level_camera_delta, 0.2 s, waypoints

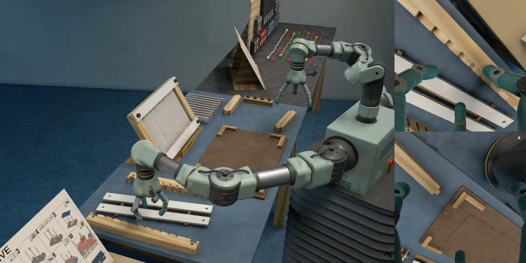R 437 856 1786, 1 100 0, -25 0 -97, 142, tips 0 -82 147, 71 41 147, -71 41 147. L -169 974 1153, 0 100 0, -60 0 -80, 69, tips 0 43 147, 37 -21 147, -37 -21 147. Base. Camera 1886, 0 50 87, 100 0 0

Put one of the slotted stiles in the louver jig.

R500500500 L482514489500479501501t500500501i500500500m500500500
